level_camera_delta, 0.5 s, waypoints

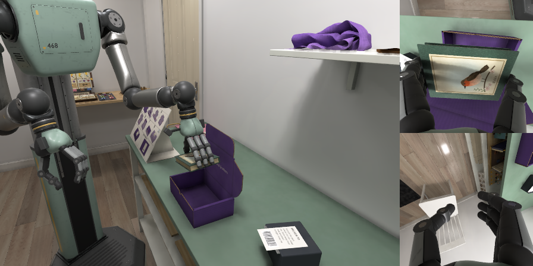R -373 368 594, 35 91 -24, 93 -30 22, 44, tips 0 -32 145, 23 30 147, 0 30 147, -23 30 147. L -18 393 773, 15 97 -17, -41 22 88, 126, tips 0 84 140, 23 -83 141, 0 -82 141, -23 -82 141. Base. Camera 591, 0 36 93, 100 1 0

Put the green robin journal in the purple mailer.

R500500499500500500499t500500500i500500500m500500500r500500500 L515624505518500517500t500489505i500503501m500506503r500507503 B500500500
